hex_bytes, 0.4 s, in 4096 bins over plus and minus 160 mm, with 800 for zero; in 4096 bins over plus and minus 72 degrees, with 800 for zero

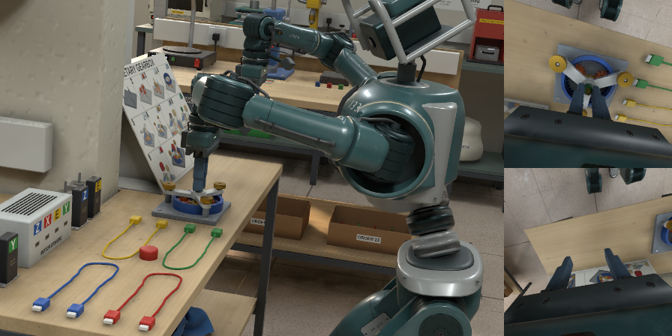R 34 401 2014, 0 100 0, -18 0 -98, 60. L -66 511 1732, -1 100 -1, -19 -1 -98, 15. Base. Camera 574, 2 26 97, 100 -9 0

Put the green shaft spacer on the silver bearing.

80080080080080080074E7FD8037FE80A807800C66800800800
